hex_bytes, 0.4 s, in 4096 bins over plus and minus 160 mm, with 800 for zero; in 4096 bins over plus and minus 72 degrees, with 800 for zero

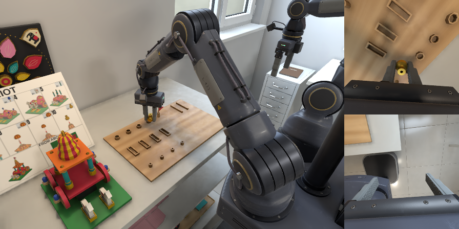R 444 338 830, 0 100 0, 71 0 71, 110. L -78 540 757, 0 100 0, -97 0 26, 25. Base. Camera 600, 1 57 82, 100 -3 0

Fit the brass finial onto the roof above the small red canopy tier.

7FC7FE7FE800800800000AF590A46A7FD8007DEFFC800800800
